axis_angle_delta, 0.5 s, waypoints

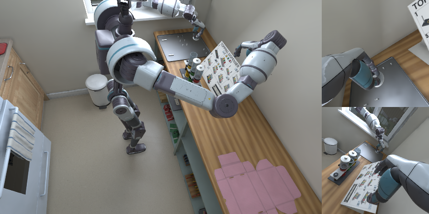R 717 -215 1241, 1 0 -100, 7 100 0, 84, tips 22 6 153, 30 110 155, 6 110 155. L 753 366 1016, 1 0 -100, -100 7 -1, 7, tips 22 -38 153, 30 -63 154, 6 -66 154. Base. Camera -142 -871 2012, 25 51 -83, 93 -35 7

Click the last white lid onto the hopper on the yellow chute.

right position: 0.0 0.0 0.0; gripper: 8.4; thumb: 0.0 0.0 0.0; index: 0.0 0.0 0.0; middle: 0.0 0.0 0.0
left position: -10.2 -14.9 7.7; rotation: -0.01 0.02 -1.00 20.5; gripper: 0.0; thumb: 0.0 -0.9 -0.2; index: 0.0 0.5 -0.2; middle: 0.0 0.5 -0.2
base: 0.0 0.0 0.0
